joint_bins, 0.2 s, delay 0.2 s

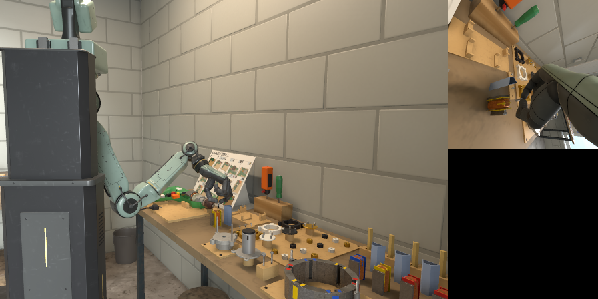R joints 57 17 113 -45 -104 13, 220 -494 96, -43 0 -90, -16 -99 7, 0, tips 22 43 129, 25 64 131, 8 53 82, -13 49 74. Torso joints 644. Base. Camera -1029 -436 431, 99 -6 -9, -6 -100 1

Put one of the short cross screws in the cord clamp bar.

107 123 139 126 123 126 0 128 128 128 128 128 128 128 128 128 128 128 128 128 128 128 128
